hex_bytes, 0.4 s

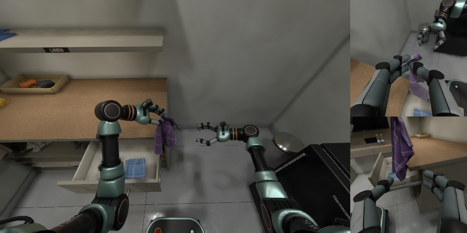R 129 580 397, -95 24 18, 20 4 98, 63, tips 0 -41 146, 12 40 146, -12 40 147. L -53 444 402, 71 56 42, 34 25 -91, 0, tips 0 6 146, 12 -4 147, -12 -4 146. Base. Head 0 48. Camera 1465, 0 74 67, 100 0 0

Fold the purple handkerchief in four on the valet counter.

8008008008008008007E0800800800800800800800800800800800800800800800FFF800800800800800800800800800800800800800800
